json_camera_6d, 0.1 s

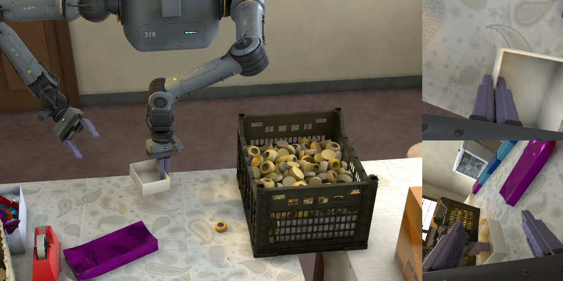R -390 12 1915, 59 67 -44, -63 73 27, 80. L -154 109 1975, -1 91 42, -90 17 -40, 6. Camera 1284, -1 -83 -56
{"right": {"position": [-0.390, 0.012, 1.915], "rotation": [-0.503, -0.121, -0.856, -0.631, 0.728, 0.268], "gripper": 0.080}, "left": {"position": [-0.154, 0.109, 1.975], "rotation": [0.437, 0.384, -0.814, -0.900, 0.173, -0.401], "gripper": 0.006}}

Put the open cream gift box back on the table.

{"right": {"position": [-0.390, 0.012, 1.915], "rotation": [-0.502, -0.120, -0.856, -0.631, 0.728, 0.268], "gripper": 0.080}, "left": {"position": [-0.159, 0.130, 2.000], "rotation": [0.442, 0.375, -0.815, -0.894, 0.251, -0.370], "gripper": 0.000}}
